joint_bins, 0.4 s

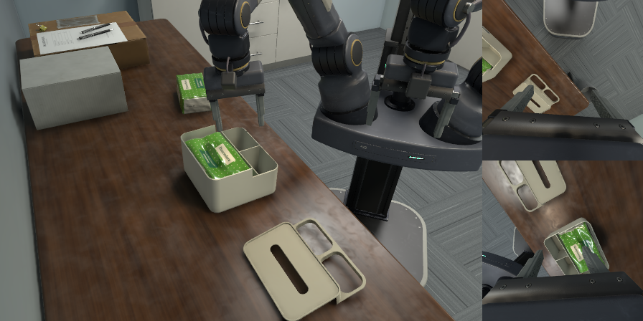R joints 17 23 11 76 -19 84 -26, 477 -340 233, -7 10 -99, 38 -92 -12, 75. L joints -41 36 -3 73 -14 84 41, 445 -30 277, 0 0 -100, 0 100 0, 110. Torso joints 428. Camera 1136 -117 685, -74 -25 -62, -32 95 1

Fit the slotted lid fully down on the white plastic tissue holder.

109 176 137 96 123 129 116 142 128 128 128 128 128 128 128 255 128
